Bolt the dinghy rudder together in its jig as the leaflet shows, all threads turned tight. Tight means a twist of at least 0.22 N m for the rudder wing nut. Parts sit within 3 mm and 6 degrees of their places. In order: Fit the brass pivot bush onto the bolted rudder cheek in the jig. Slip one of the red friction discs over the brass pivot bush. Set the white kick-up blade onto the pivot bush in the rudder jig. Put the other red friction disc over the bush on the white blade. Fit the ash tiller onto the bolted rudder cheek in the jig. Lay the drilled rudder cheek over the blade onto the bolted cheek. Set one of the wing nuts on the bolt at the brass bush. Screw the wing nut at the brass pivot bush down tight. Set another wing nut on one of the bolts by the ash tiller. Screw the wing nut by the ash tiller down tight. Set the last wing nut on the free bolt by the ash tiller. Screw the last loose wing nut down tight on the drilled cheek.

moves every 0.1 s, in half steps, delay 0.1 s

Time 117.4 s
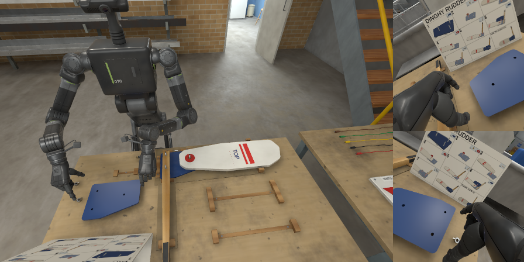C544 R364686351521598503513500401071t515488623i515604624m506543574r490540566l479539560e309657439 L436686362479598497486500599039t515491624i515416626m506456574r490459565l478461560e485665450

R502536480t500511501 L492536476
R502536480500502500500t500511500i500490500 L491536475t500497500i500503500
R501536483t500509499i500490499 L492536479500502500500t501489499i501511499m500500498r500500498l501500498
R502538487t500510500i500492500 L494538483t500499500i500503499m500500501r500500501l501500500
R502540492t500511500i500496500 L497540488t500503500i500497500m500500501
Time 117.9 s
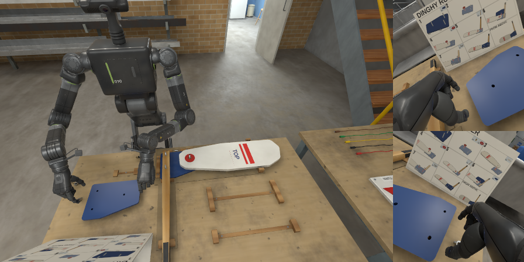C544 R364696346521598503512501401042t515505624i515582625m506543574r490540566l479539560e313658437 L434696356480598498488499599024t515481624i516426625m506456573r490459565l479461559e482665448

R502538499t500505500i500495500 L499540494498500501500i499494500l500500501
R503536501t501516498i502481497m500500498r500500498l500500498 L499538498t500503500
R504530502t500501500i499500500m500501500r499500500l501500500 L498532501
R508520502t499500500i499506500m500500501 L494522501e500500500
R514512503t499495501m500500501r500500501l500500501 L489514502e503496493
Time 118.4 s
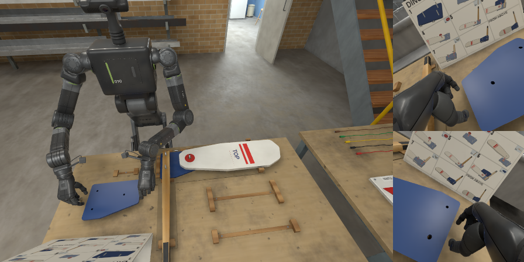C544 R364706346521598503512501401025t516518624i516572625m506544574r490540565l479539559e315660438 L433705355479598498488500599032t515486624i515421625m506456575r490459566l479461560e480666448

Rt500498500 L493504500
hold
hold
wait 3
R504498502 L498498501
R511498503 L491498501
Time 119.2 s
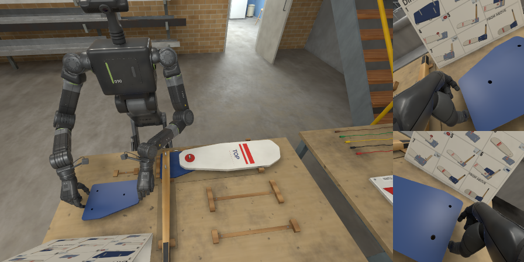C544 R366707346521598503512500401032t515514624i515579625m506544574r490540566l479539560e316661438 L431707355479598498488500599032t515486624i515421625m506456575r490459566l479461560e480665448

R517498504 L488498500
R517496504 L486498500
R518498506 L486498500
R519498504i502500501 L484498501
R519498504t504500501 L484498501t504499501i502499501
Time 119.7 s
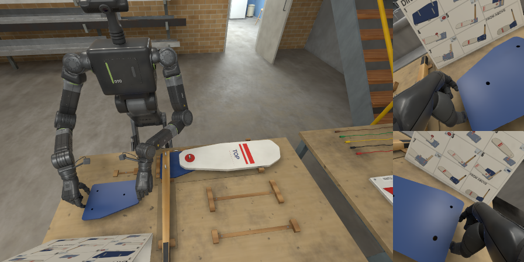C544 R367707346520598503511500401032t512514624i513580625m506544574r490540566l479539560e317661438 L430707354480598498488500599032t512486624i513421625m506456574r490459566l479461560e479665447

R521498503t505500501i503499501 L484498501t505499501
Rt506500500 L481498500t506499501i503499501
R524498504t507499500i504498500 Lt507499500
Rt508499500 L479498501t508499500i504500500
Lt509499500
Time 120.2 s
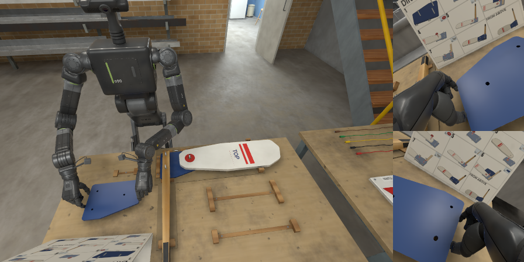C544 R367706346519598502511500401031t511515624i513580625m506543574r490540566l479539560e318661438 L430707354481598498487500599032t511486624i513421625m506456574r490459566l479461560e478665447

Rt509499500i505498500 Lt510500500
Rt510499501 Li505500501
Rt511499501 Lt511499501
R523492507i505498501 L479490501t511499501
R523478507t512498500 L479478501t512499501i505500501
R524464504i506498501 L479462501e503494489
R524454504t512498500 L478450502t513500500e515486479
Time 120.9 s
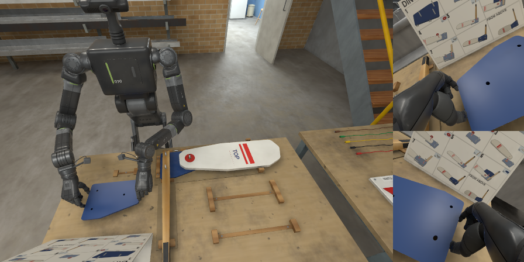C544 R367703346519598502510500401032t513515624i515579626m506544574r490540566l479539560e317661438 L430704354481598498487500599032t512485625i515420626m506456574r490459566l479461560e479665446

R523448507 L479446504e518482477
R524448509t512499500 L478444502t513500500
R523450507 L478446502i504500500
R523456507i504498500 L478450502t514499500
R523466507 L479462504i504500499
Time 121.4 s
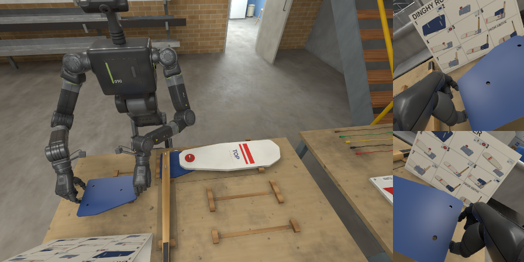C544 R367692345519598502510500401032t514514624i516579626m506544574r490540566l479539560e315659435 L431693354481598498487500599032t513486624i515420626m506456575r490459566l479461560e483661442

R524480509t512499501 L478476502
Lt514499499
Lt515499499
Rt513499500 Li504501501
B499502500
Ri503499500 Lt515499500 B496508500
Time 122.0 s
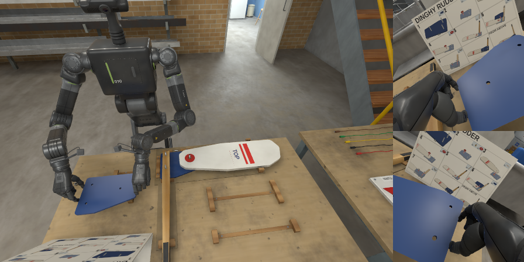C544 R367690346519598502511500401032t514514625i516579626m506544574r490540566l479539560e315658435 L431691354481598498487500599032t514486624i516421625m506456575r490459566l479461560e483661442

Lt515499500 B491517500
Li503500501 B485527500
Rt513499499 Lt516499500 B481536500
B477543501
B474549501
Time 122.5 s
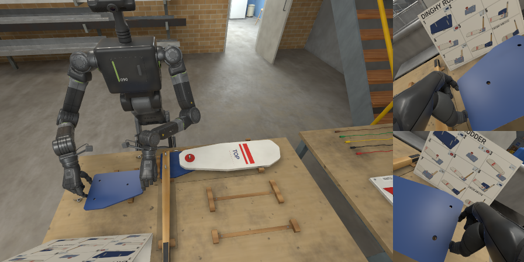C544 R379690354519598503511500401032t514514624i515579625m506544574r490540566l479539560e329658444 L442690362482598498487500599032t514486624i516421626m506456575r490459566l479461560e497661452

R522498505500498496500i503499500 B470555500
Rt514499500 Li502500500 B469559500
Lt516498500 B468562501
B467562501
Lt517498500 B467562500
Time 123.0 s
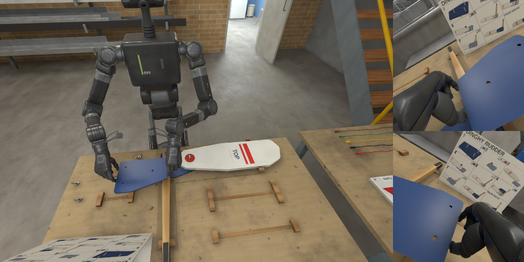C544 R407690373519598502511500401032t514514624i515579625m506544574r490540566l479539560e357658464 L470690382481598498487500599032t514486624i515421626m506456575r490459566l479461560e526661472

Li502500500 B468561500
R521498508 B470558500
Rt515499500 B472552501
B475546501
Ri502500500 B479539500
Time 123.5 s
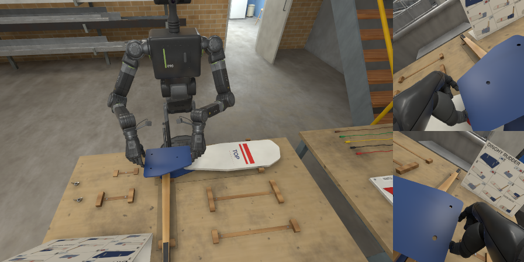C544 R435690393518598502511500401032t514514624i515579625m506544574r490540566l479539560e384658483 L498690402481598498487500599032t514486625i515421625m506456575r490459566l479461560e552661491

L472492501 B484531500
Rt515499501 Lt518498499 B488523500
Li502500500 B493513500
Ri503500501
Rt516499500 Lt518498499
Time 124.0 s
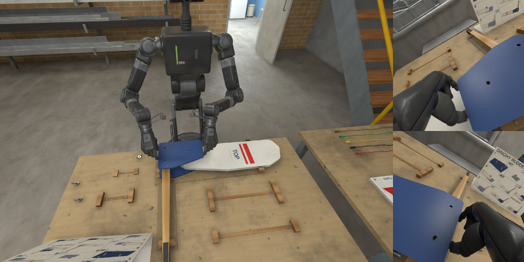C544 R447689402518598502511500401032t514514625i515579625m506544574r490540566l479539560e393658490 L510690410481598498487500599032t514486624i515421625m506456575r490459566l479461560e562661498

hold
hold
Rt517498499
hold
hold
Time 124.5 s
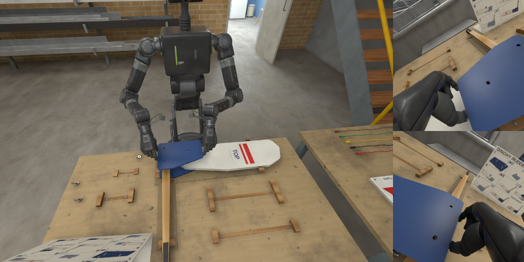C544 R445690401519598502511500401032t514514625i515579626m506544574r490540566l479539560e393658490 L509690410481598498487500599032t514486624i515421625m506456575r490459566l479461560e561661497

Lt518497499
Ri503500500
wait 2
Ri503500500
R524496504t516499500 L478492499t518498500
R526498500 L480494494499502506500
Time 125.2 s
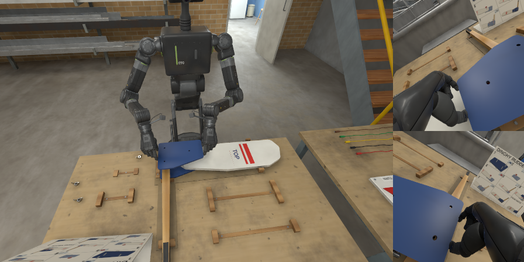C544 R446690401519598502511500401032t514514624i515579625m506544574r490540566l479539560e393658490 L509690410481598498487500599032t514485624i515421625m506456575r490459566l479461560e561661497

R525500499i503500500 L479496492
R524502501 L478498495
R524506504 L478502499
R525508506 L478502502
R526508507 L477504505
